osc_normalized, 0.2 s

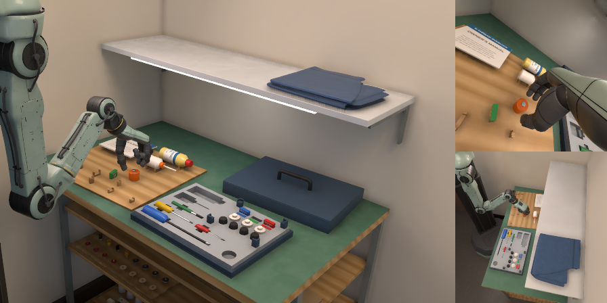R 326 330 877, 0 0 -100, 79 61 0, 47, tips 19 23 149, 31 89 150, 9 90 150, -14 48 79. Base. Camera 467 -1253 1625, 11 91 -40, 99 -9 6

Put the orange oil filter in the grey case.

[0.004, 0.033, -0.044, 0.000, 0.000, 0.000, 0.18, 0.000, 0.000, 0.000, 0.000, 0.000, 0.000, 0.000, 0.000, 0.000, 0.000, 0.000, 0.000, 0.000, 0.000, 0.000]
